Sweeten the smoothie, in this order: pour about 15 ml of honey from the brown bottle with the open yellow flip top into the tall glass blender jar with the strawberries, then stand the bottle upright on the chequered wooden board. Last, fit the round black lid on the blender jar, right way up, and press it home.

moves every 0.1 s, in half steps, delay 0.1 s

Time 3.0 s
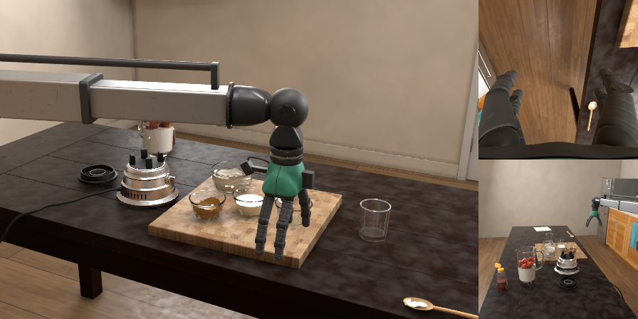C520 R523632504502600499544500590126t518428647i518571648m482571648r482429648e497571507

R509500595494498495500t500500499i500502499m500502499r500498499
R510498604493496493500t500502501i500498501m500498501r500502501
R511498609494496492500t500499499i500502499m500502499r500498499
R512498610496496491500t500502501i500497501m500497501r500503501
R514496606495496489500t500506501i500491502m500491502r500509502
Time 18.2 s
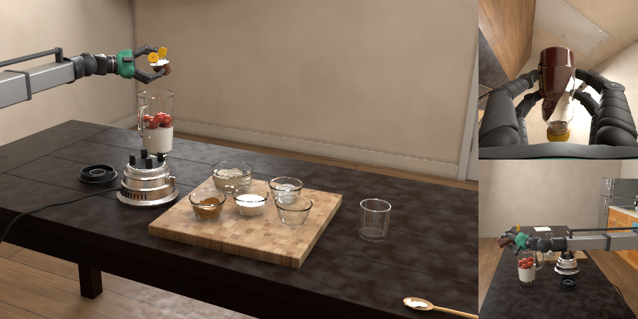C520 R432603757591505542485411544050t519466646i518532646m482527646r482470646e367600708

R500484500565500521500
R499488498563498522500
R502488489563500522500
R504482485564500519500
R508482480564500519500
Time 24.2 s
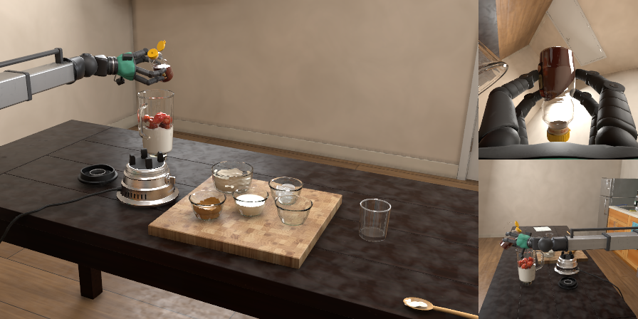C520 R434605753592509539473442577050t518466646i518532646m482527646r482470646e368600706

R501488463488500489500
R501482444482498484500
R504480427477498480500
R511484403468500478500
R515486391463500477500
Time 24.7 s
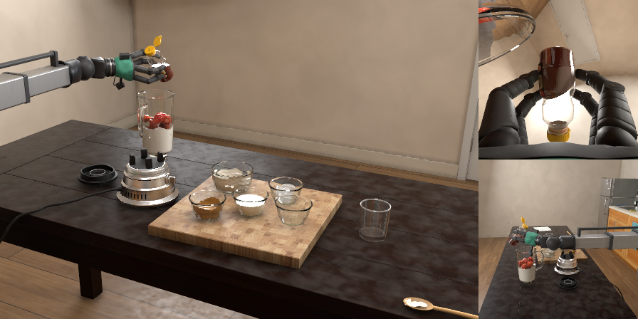C520 R435601739592503539465460585050t518466646i518532646m482527646r482470646e368600694

R521492389462500480500
R528500389463502484500
R537510395464502490500
R546518396466504496500
R554526401470504501500
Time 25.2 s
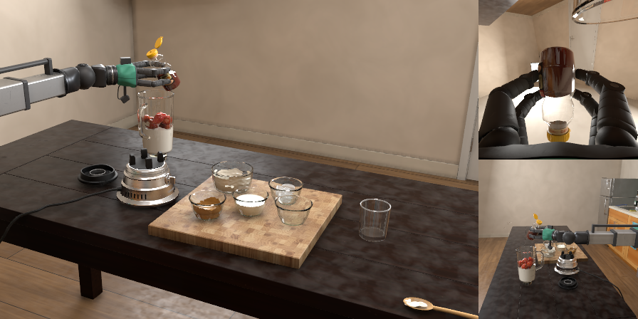C520 R443602708593503538462498593050t518466646i518532646m482527646r482470646e372600666

R558532407473502506500
R563536411478502510500
R565540415483502514500
R569536417488502515500
R572536417491502516500
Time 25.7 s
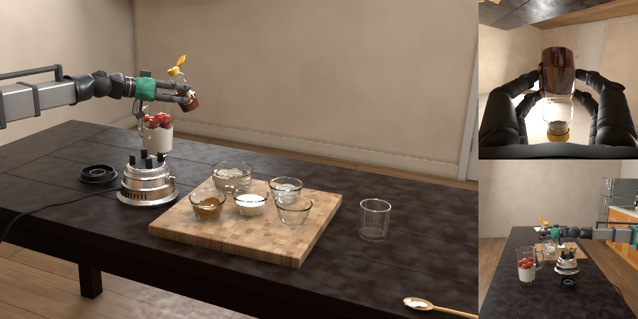C520 R459610685592518534463514592050t518466646i518532646m482527646r482470646e386600645

R574534416494502516500
R574534416497502517500
R574530416498502516500
R572524417502502513500
R568520415503502512500
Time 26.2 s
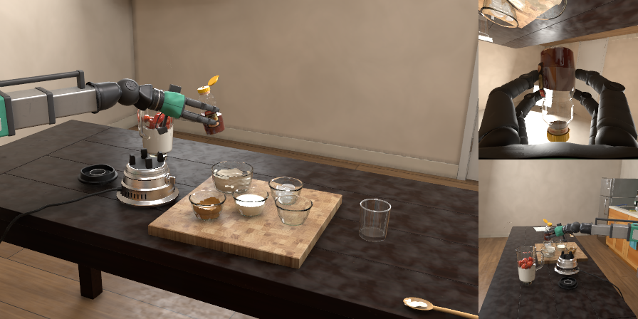C520 R482621659589534532462512592050t518466646i518532646m482527646r482470646e406600626

R566520412503502512500
R564518408502502511500
R561512405503502508500
R555512400503504508500
R549516394501504509500
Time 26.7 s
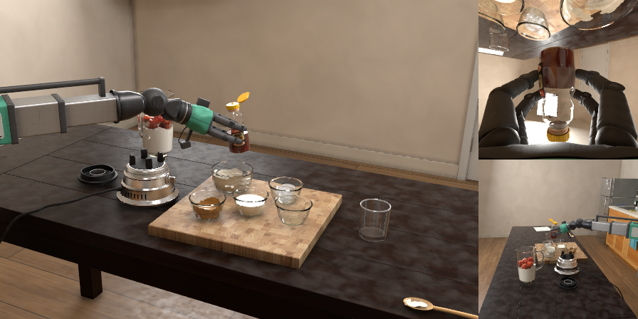C520 R501625634585542532463506593050t518466646i518532646m482527646r482470646e424600605

R543512393500502507500
R538512392500502507500
R533516388498502508500
R527516390498500508500
R518516391498498508500
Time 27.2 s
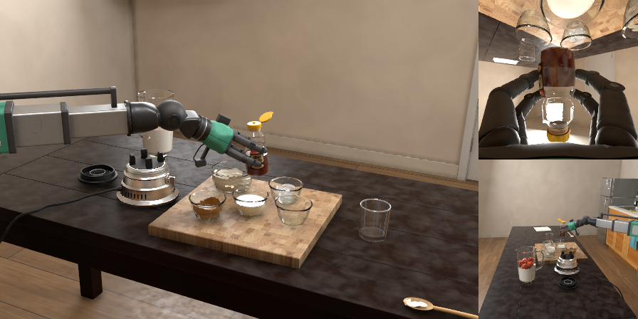C520 R512630603582549530464503593050t518466646i518532646m482527646r482470646e437600581

R510516397500496510500
R505514412501496509500
R501512427500496507500
R499510445499496506500
R496506466501496504500
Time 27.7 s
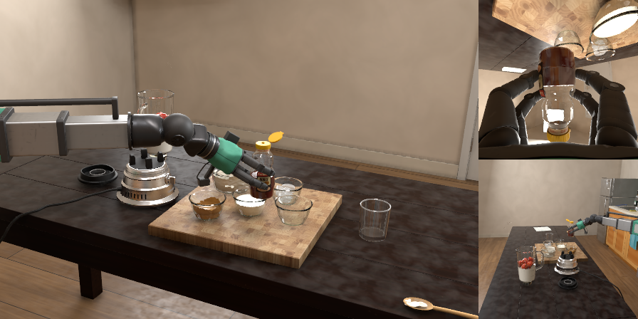C520 R514634579576555534460500592050t518466646i518532646m482527646r482470646e442600557

R499502484
R499500496
hold
hold
R500500500
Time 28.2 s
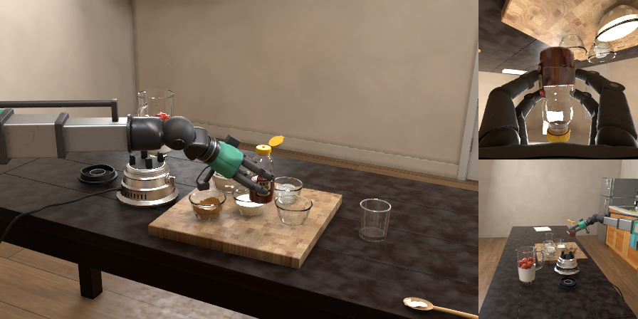C520 R514634576575556535459499591050t518466646i518532646m482527646r482470646e443600552

R500508500e499510498
R499522498e499524498
R499538498e500536500
R500550500e503542501
R500556500e506544501
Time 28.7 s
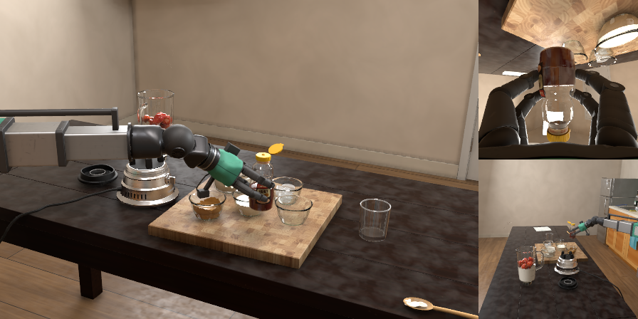C520 R514640576575556535459499591050t518466646i518532646m482527646r482470646e443604552

R500552500e503542501
R500550500e501542502
R500548500e500542500
R500548500e500542500
R500544500e497542499
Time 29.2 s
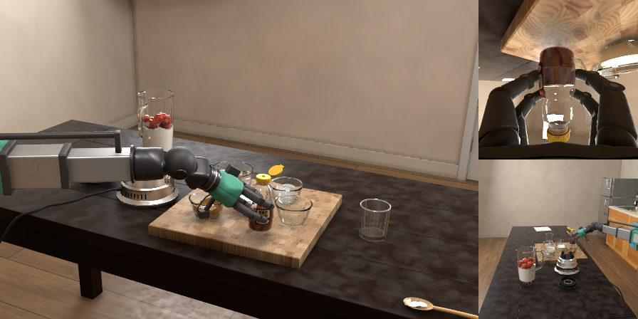C520 R514654576574558534459499591050t518466646i518532646m482527646r482470646e444617552

R500534500e494542499
R497518499e496524498
hold
R500500500
hold
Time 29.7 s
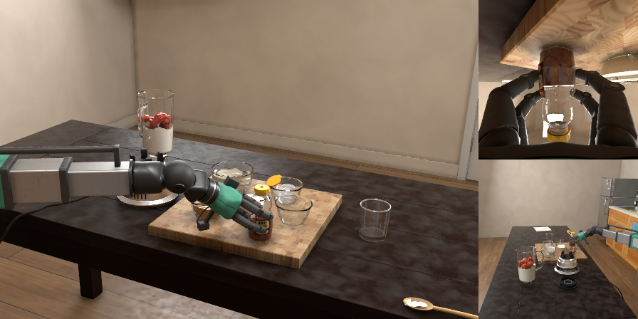C520 R514659576575556535459499591050t518466646i518532646m482527646r482470646e443625552

hold
Rt500516496i500478495m500479494r500520495
Rt500504499i500495499m500495499r500505499
Rt500499500i500501500m500501500r500499500
Rt500498500i500502500m500502500r500498500
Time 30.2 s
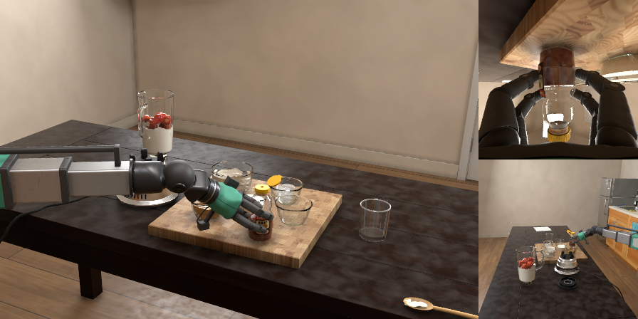C520 R514659576575556535459499591052t518465646i518533646m482529646r482469646e443625552

Rt500497500i500503500m500502500r500497500
Rt500495500i500505500m500506500r500493500
Rt500491500i500509500m500515500r500488500
Rt500494500m500513500r500491500
Rm500508500
